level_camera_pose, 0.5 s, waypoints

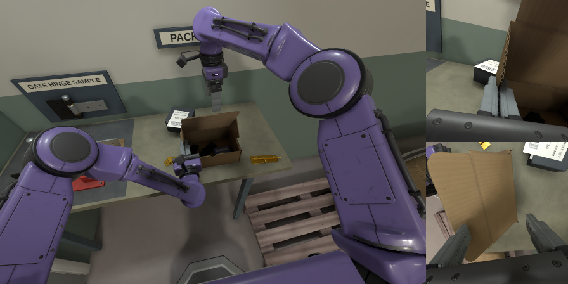R -1 359 495, 3 100 -8, -22 9 97, 94. L -112 521 424, -22 1 98, 98 -1 22, 6. Base. Camera 630, 0 77 64, 100 0 0
R500590374503600492478509597094 L472630356478501598598499522006 B500500500

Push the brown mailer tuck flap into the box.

R500599365502600491479509597094 L472630356478502597597499522006
